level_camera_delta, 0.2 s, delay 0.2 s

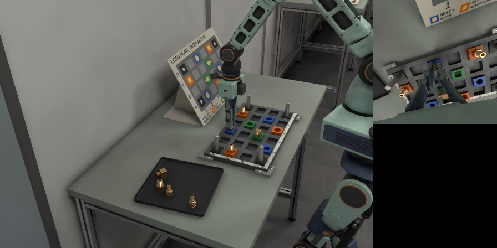R 137 807 1313, 1 100 0, 51 0 86, 10. Base. Camera 871, -2 53 85, 100 4 0

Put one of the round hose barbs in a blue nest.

R500502500500500500491 B500500500
